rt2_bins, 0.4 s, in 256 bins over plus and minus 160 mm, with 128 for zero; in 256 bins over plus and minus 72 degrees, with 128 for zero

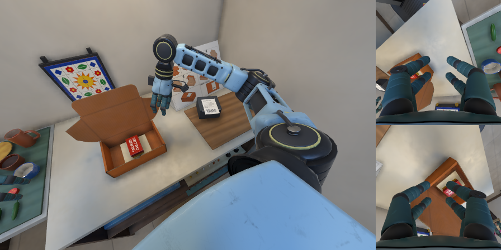R 473 -210 201, 0 26 -97, -64 74 20, 29, tips 19 -23 131, 19 23 131, -19 23 131, -19 -23 131. L 470 261 201, 0 -26 -97, 64 74 -20, 30, tips 19 23 131, 19 -23 131, -19 -23 131, -19 23 131. Base. Head -40 52. Camera 112 -48 579, 47 -40 -79, -64 -77 0

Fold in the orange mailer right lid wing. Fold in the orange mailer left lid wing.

0 127 128 128 128 128 128 188 128 128 128 128 128 128 128 128 128 128 128 128 127 128 128 128 128 128 188 128 128 128 128 128 128 128 128 128 128 128 128 110 148 116 128 128
